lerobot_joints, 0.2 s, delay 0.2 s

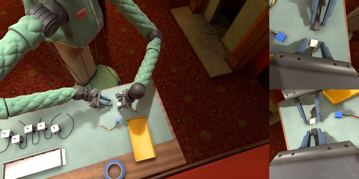R joints -27 92 -20 142 -15 -31 -95, 487 -352 30, 72 36 -60, 45 -89 0, 24. L joints 57 1 -77 89 86 -89 109, 550 -319 17, -47 -24 -85, -45 89 0, 46. Torso joints 699. Camera 842 -661 1031, -22 42 -88, 88 48 1
{"right_j1.pos": -26.6, "right_j2.pos": 92.5, "right_j3.pos": -20.2, "right_j4.pos": 141.6, "right_j5.pos": -14.6, "right_j6.pos": -30.9, "right_j7.pos": -94.7, "right_grip.pos": 22, "left_j1.pos": 56.6, "left_j2.pos": 1.4, "left_j3.pos": -76.6, "left_j4.pos": 88.7, "left_j5.pos": 86.0, "left_j6.pos": -89.1, "left_j7.pos": 109.2, "left_grip.pos": 42, "t1.pos": 699.3}

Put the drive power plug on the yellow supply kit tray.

{"right_j1.pos": -24.9, "right_j2.pos": 99.1, "right_j3.pos": -15.5, "right_j4.pos": 143.5, "right_j5.pos": -7.7, "right_j6.pos": -35.0, "right_j7.pos": -89.1, "right_grip.pos": 0, "left_j1.pos": 57.6, "left_j2.pos": 1.8, "left_j3.pos": -75.5, "left_j4.pos": 89.7, "left_j5.pos": 86.9, "left_j6.pos": -90.0, "left_j7.pos": 110.6, "left_grip.pos": 42, "t1.pos": 698.8}
